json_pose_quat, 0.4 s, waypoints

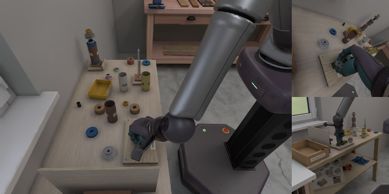R 522 203 57, 0 0 -100, 69 -72 0, 22, tips 15 28 124, 23 65 125, 6 65 125, -10 40 66, -21 39 60. Base. Camera 506 493 572, 0 -71 -70, -100 -1 2
{"arm": {"position": [0.522, 0.203, 0.057], "rotation": [0.001, 0.929, 0.371, 0.001], "gripper": 0.022, "thumb": [0.015, 0.028, 0.124], "index": [0.023, 0.065, 0.125], "middle": [0.006, 0.065, 0.125], "ring": [-0.010, 0.040, 0.066], "little": [-0.021, 0.039, 0.060]}, "base": [0.000, 0.000, 0.000]}

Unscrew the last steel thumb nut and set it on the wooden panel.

{"arm": {"position": [0.523, 0.203, 0.058], "rotation": [0.002, 0.826, 0.564, 0.002], "gripper": 0.018, "thumb": [0.015, 0.033, 0.123], "index": [0.023, 0.063, 0.125], "middle": [0.006, 0.061, 0.125], "little": [-0.021, 0.039, 0.059]}}
